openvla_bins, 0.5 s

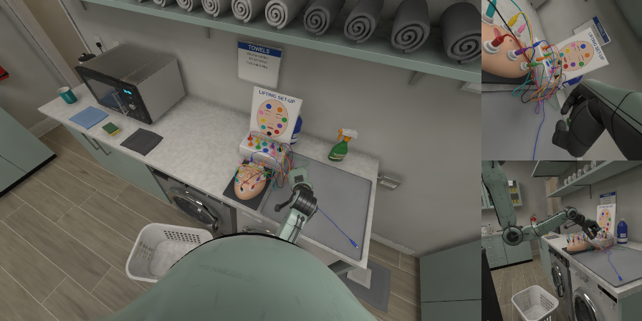R 263 112 881, 42 35 84, -11 -89 43, 5, tips 22 39 129, 24 74 131, 8 52 89, -13 49 80. Base. Camera 912, 0 -61 -80

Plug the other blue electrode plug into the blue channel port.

186 181 107 133 140 200 10 128 128 128 128 128 128 128 128 128 128 128 128 128 128 128
